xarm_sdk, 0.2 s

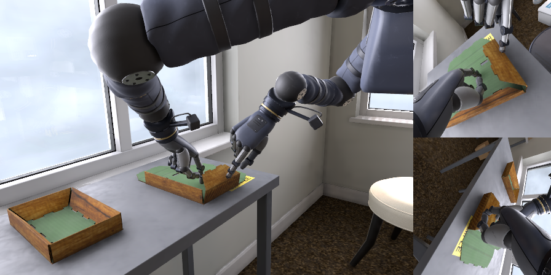R 397 -5 843, 44 -27 -86, 26 95 -17, 0, tips 33 78 95, 25 110 121, 5 40 64, -10 37 59, -22 38 55. L 505 116 801, 1 17 -99, 0 99 17, 0, tips 33 -78 95, 25 -113 120, 5 -40 64, -10 -37 59, -22 -38 54. Camera 18 675 1115, 57 -78 -25, -81 -58 -4
right.set_servo_cartesian([397.4, -4.9, 842.9, -168.7, 29.2, 170.3])
right.set_gripper_position(0)
right.move_thumb(33.0, 78.2, 94.5)
right.move_index(24.5, 110.5, 121.1)
right.move_middle(5.2, 40.5, 63.8)
right.move_ring(-9.7, 37.5, 58.6)
right.move_little(-22.1, 37.5, 54.7)
left.set_servo_cartesian([504.8, 116.3, 801.3, 170.2, 0.5, 179.8])
left.set_gripper_position(0)
left.move_thumb(32.7, -78.3, 94.5)
left.move_index(25.0, -112.7, 120.0)
left.move_middle(5.3, -40.1, 64.2)
left.move_ring(-9.9, -37.2, 58.6)
left.move_little(-22.2, -37.6, 54.4)

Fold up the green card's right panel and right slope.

right.set_servo_cartesian([402.5, -5.8, 839.9, -168.2, 28.6, 169.7])
right.move_thumb(33.1, 78.3, 94.3)
right.move_index(23.4, 109.5, 121.1)
right.move_middle(5.2, 40.1, 64.4)
right.move_ring(-10.0, 38.1, 58.4)
right.move_little(-21.9, 37.2, 55.0)
left.set_servo_cartesian([500.6, 123.4, 783.5, 165.9, 0.0, 179.5])
left.move_thumb(32.8, -77.4, 94.3)
left.move_index(27.5, -96.7, 124.9)
left.move_middle(5.3, -40.3, 64.4)
left.move_ring(-10.0, -37.5, 58.3)
left.move_little(-21.8, -37.8, 55.0)
